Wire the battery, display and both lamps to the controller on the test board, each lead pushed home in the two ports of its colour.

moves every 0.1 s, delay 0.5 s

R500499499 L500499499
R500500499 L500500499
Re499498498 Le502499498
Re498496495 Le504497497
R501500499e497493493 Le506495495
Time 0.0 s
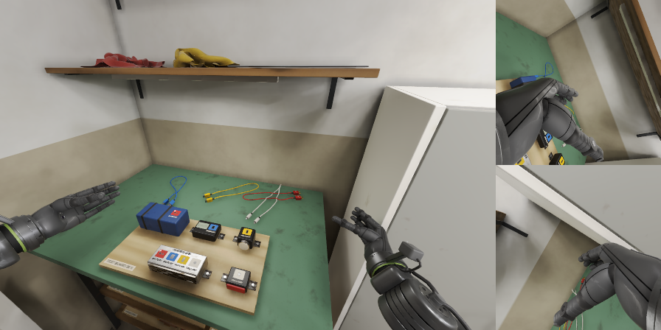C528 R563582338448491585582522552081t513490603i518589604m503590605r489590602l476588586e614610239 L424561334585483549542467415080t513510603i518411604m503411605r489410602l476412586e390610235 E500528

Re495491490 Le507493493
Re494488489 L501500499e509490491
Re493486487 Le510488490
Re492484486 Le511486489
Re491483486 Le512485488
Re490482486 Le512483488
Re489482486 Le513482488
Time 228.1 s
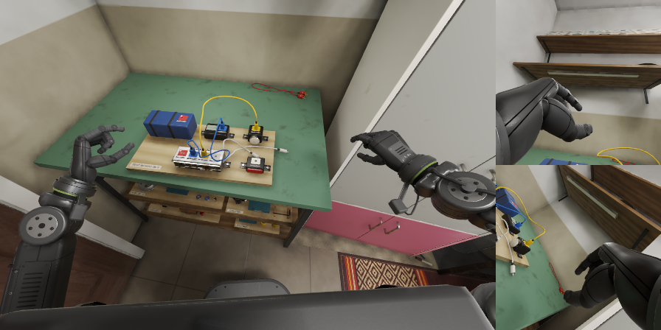C554 R571589330486572568451435558019t513518604i513561606m505537562r492533555l482533550e630547230 L433575323567516572537578448015t513480605i513441605m506463562r492466555l482467550e411616213 E497553

L566503533488523496500
L568502530487523499500
L570501527486522502500
L571502525486521505500
L572505521485520507500e507475570
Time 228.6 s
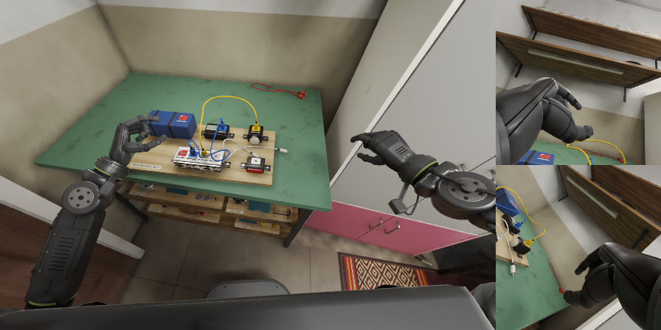C554 R571589330486572568451435558019t513518604i513561606m505537562r492533555l482533550e630547230 L451577335584513553530569434019t513482605i513439605m506463562r492466555l482467550e407616227 E497553

L572509519484518509500e522484564
L573513515482516511500
L573517513481514513500
L571521510481512515500
L569524508482509518500
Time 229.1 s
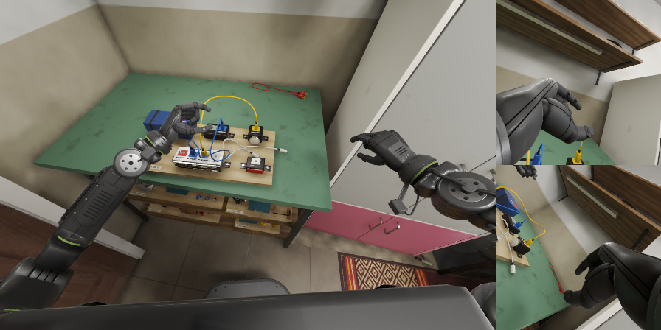C554 R571589330486572568451435558019t513518604i513561606m505537562r492533555l482533550e630547230 L479578345596519522508556417019t513482605i513439605m506463562r492466555l482467550e400607255 E497553

L565526506483507520500
L560527506485504522500
L553529506487501524500
L546530507489498525500
L537529508491495526500
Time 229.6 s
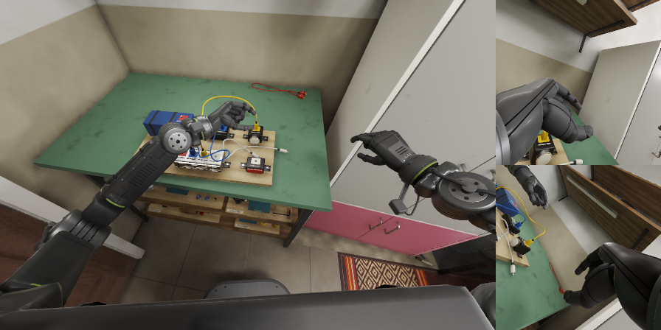C554 R571589329486572568451435558019t513518604i513561606m505537562r492533555l482533550e630547229 L506585350594535496483534407019t513482605i513439605m506463562r492466555l482467550e411603277 E497553

L530528510494493526500
L521525513497490526500
L514523516500488525500
L508523517502487523500
L504525516504487521500
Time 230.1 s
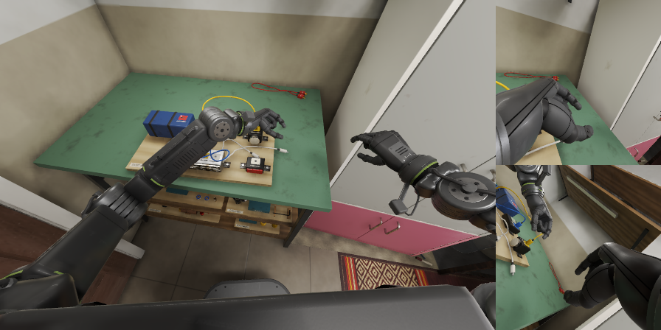C554 R571589329486572568451435558019t513518604i513561606m505537562r492533555l482533550e630547229 L528597353580558483473509404019t513482605i513439605m506463562r492466555l482467550e429598291 E497553

L501532513
L499540508503494508500
L498541504e506510494
L498537501
L499524500
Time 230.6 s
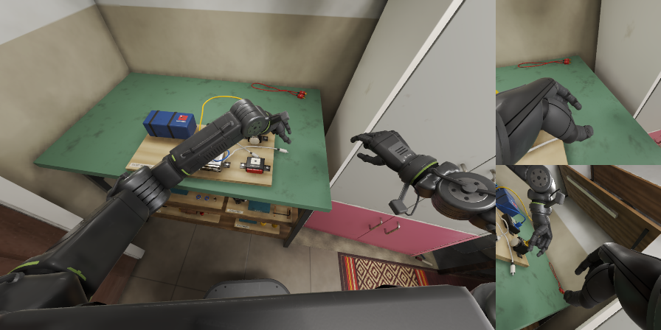C554 R571589329486572568451435558019t513518604i513561606m505537562r492533555l482533550e630547229 L534608359559580490485498401019t513482605i513439605m506463562r492466555l482467550e443592298 E497553

L499513499
hold
hold
hold
hold
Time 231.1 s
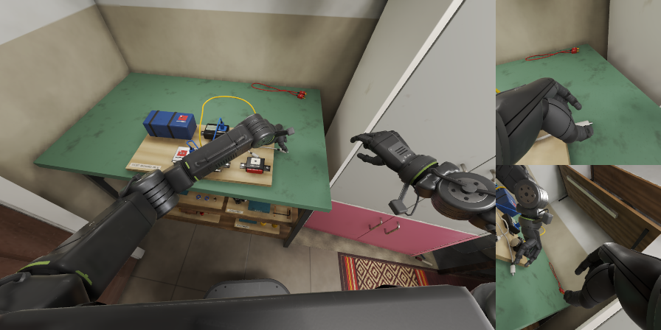C554 R571589329486572568451435558019t513518604i513561606m505537562r492533555l482533550e630547229 L534623362551586496492500400019t513482605i513439605m506463562r492466555l482467550e448594298 E497553

hold
hold
L498499499
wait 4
L496504501500500501500t500496500i500505500
L494509503500500502500t500489498i501510498m500500499r500500499l500500499
L494514504500500503500t500497500i500502500m499500500r500499500l500501500
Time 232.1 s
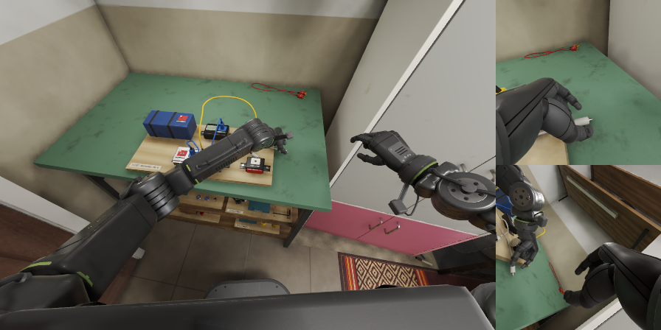C554 R571589329486572568451435558019t513518604i513561606m505537562r492533555l482533550e630547229 L534625362551586496492500400019t513482605i513439605m506463562r492466555l482467550e448595297 E497553

L495515502t500494499i500505499r500499500l501500500
L497512501500500502500t501485495i502514495m500500498r500500498l500500499
Lt500498500i500503500m500500501r500501500l500499500
Lt499506502i499494502
L499501499t499510503i498490503l500500501
Lt499507501
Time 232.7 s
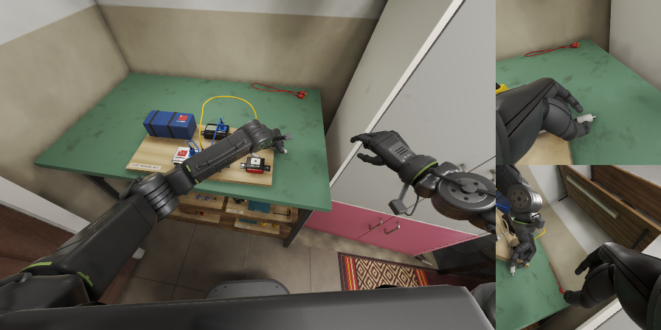C554 R571589329486572568451435558019t513518604i513561606m505537562r492533555l482533550e630547229 L533628363549587496492500400010t513476604i513445605m505463562r492466555l482467550e448595297 E497553

Lt500502500i500498500
Lt500493499i500505499
Li501507500
L500500499t500494500
Lt500496500i500505500
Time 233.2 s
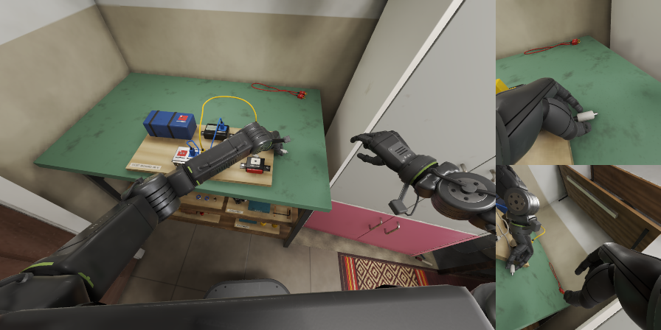C554 R571589329486572568451435558019t513518604i513561606m505537562r492533555l482533550e630547229 L532631364548588496492500400012t512478605i512443606m505463563r492467555l482467550e448596296 E497553

Lt500496500i500507500
Lt500499499i500503499
Lt501493498i502509497m500500499r500499499l501500499
Lt502486495i503515494m500500497r500500498l501500498
Lt502481493i503517492r500500497
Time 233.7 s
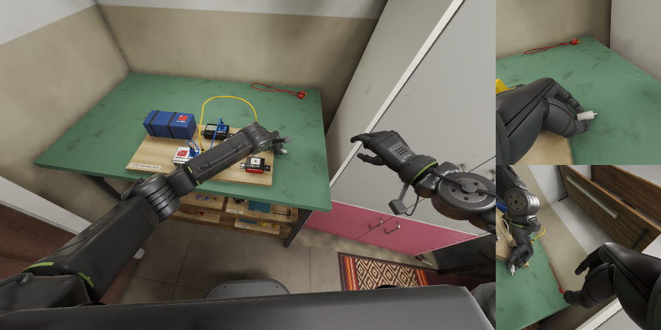C554 R571589329486572568451435558019t513518604i513561606m505537562r492533555l482533550e630547229 L532631364548588496492500400004t512472604i513448606m505463563r492467555l482467550e448596296 E497553

Lt502482493m500500497l500500498
Lt502481493i503517493m500500497r500500498l500500498
Lr500500498
Lm500500497r500500498l501500498
hold
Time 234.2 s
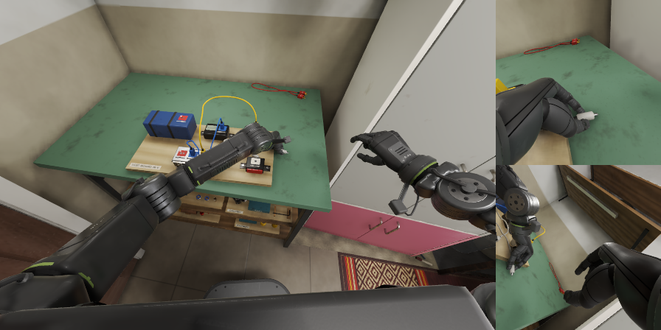C554 R571589329486572568451435558019t513518604i513561606m505537562r492533555l482533550e630547229 L533631364548588496492500400002t512471604i514451606m505463561r492466554l482467549e448596296 E497553

Lt504483494i497517492m500500498r500500498l500500498
Lm500500498r500500498l500500498
hold
Lm500500498r500499498l500499499
hold
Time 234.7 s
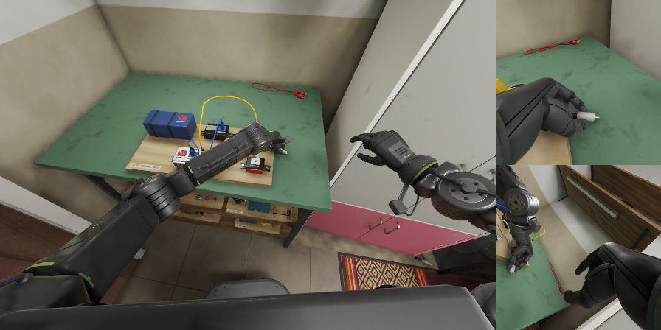C554 R571589329486572568451435558019t513518604i513561606m505537562r492533555l482533550e630547229 L533631364548588496492500400000t510470604i519452606m505463557r492467551l482467546e448596296 E497553

hold
hold
hold
Li495514494m500499499r500499499l500499499
hold
